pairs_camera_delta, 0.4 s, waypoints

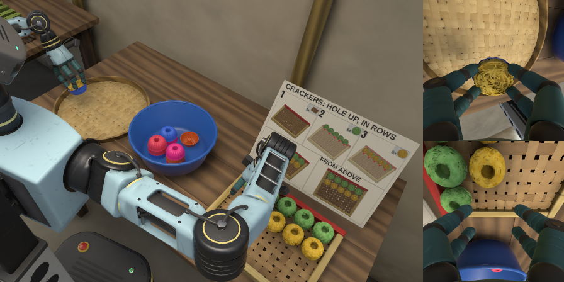R 99 136 958, -26 52 81, -61 56 -56, 57, tips 19 -36 131, 19 36 131, -19 36 131, -19 -36 131. L -485 -207 1169, 29 77 57, 76 18 -63, 38, tips 19 26 130, 19 -28 130, -19 -27 131, -19 27 131. Base. Camera 908, 6 -66 -75

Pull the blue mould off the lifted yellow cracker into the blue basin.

R: position x=-137 y=-103 z=+7 rotation rx=+15.9 ry=-20.2 rz=+14.4 grip=+1 thumb thumb_x=+0 thumb_y=+0 thumb_z=+0 index index_x=+0 index_y=+1 index_z=+0 middle middle_x=+0 middle_y=+0 middle_z=+0 ring ring_x=+0 ring_y=+0 ring_z=+0 | L: position x=+81 y=+30 z=-77 rotation rx=-15.7 ry=+16.1 rz=-19.0 grip=-15 thumb thumb_x=+0 thumb_y=-8 thumb_z=-2 index index_x=+0 index_y=+12 index_z=-3 middle middle_x=+0 middle_y=+13 middle_z=-3 ring ring_x=+0 ring_y=-13 ring_z=-3 | base forward=+0 left=+0 turn_left=+0.0
